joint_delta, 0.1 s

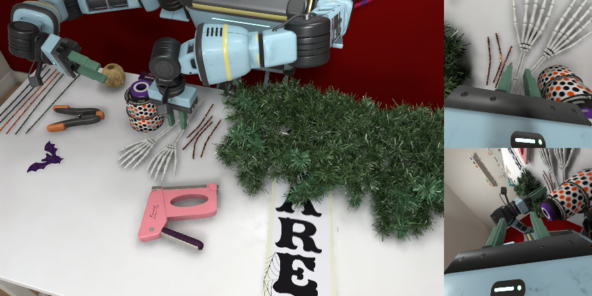R joints 96 75 -53 100 157 -66 39, 493 -283 205, 11 97 -20, -36 -15 -92, 50. L joints 140 -5 -102 75 -68 83 72, 484 -94 69, -2 1 -100, -9 -100 -1, 24. Torso joints 340. Camera 1084 197 762, -61 -17 -77, -27 96 0

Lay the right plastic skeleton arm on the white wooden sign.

R500500500501500500500500 L492484498454494503478500
